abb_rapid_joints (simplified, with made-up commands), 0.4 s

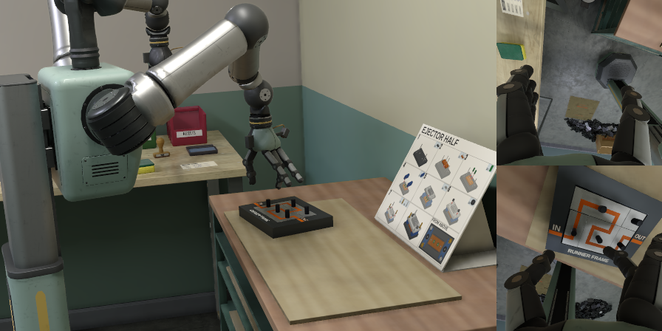R joints 121 -6 -121 89 -57 30 -109, 503 72 116, 2 -2 -100, 41 -91 3, 74, tips 0 -48 145, 23 102 130, 0 45 147, -23 102 129. L joints 4 143 -15 103 -67 49 -166, 375 552 309, 0 0 -100, 0 -100 0, 126, tips 0 76 145, 23 -74 147, 0 -74 147, -23 -74 147. Torso joints 737. Base. Camera -217 -1640 616, 36 90 -24, 92 -38 -6
T_ROB_R: MoveAbsJ [121.0,-6.3,-121.0,88.8,-57.3,30.3,-108.5], v10, fine, tool0;
T_ROB_R: g_MoveTo 74.5;
T_ROB_R: Set_thumb [0.0,-47.6,145.1];
T_ROB_R: Set_index [23.0,102.0,129.8];
T_ROB_R: Set_middle [0.0,44.6,147.0];
T_ROB_R: Set_ring [-23.0,102.0,129.4];
T_ROB_L: MoveAbsJ [3.9,142.6,-14.9,102.5,-66.6,49.0,-165.9], v10, fine, tool0;
T_ROB_L: g_MoveTo 126.1;
T_ROB_L: Set_thumb [0.0,75.7,144.9];
T_ROB_L: Set_index [23.0,-74.1,146.5];
T_ROB_L: Set_middle [0.0,-74.1,146.5];
T_ROB_L: Set_ring [-23.0,-74.1,146.5];
Set_torso [737.4];
Set_base [0.0,0.0,0.0];

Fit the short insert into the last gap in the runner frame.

T_ROB_R: MoveAbsJ [128.0,4.9,-116.8,107.0,-58.6,29.0,-103.0], v300, fine, tool0;
T_ROB_R: g_MoveTo 93.4;
T_ROB_R: Set_thumb [0.0,-56.6,145.2];
T_ROB_R: Set_index [23.0,102.5,129.4];
T_ROB_R: Set_middle [0.0,53.9,147.0];
T_ROB_R: Set_ring [-23.0,102.2,129.3];
Set_base [0.0,0.1,0.0];
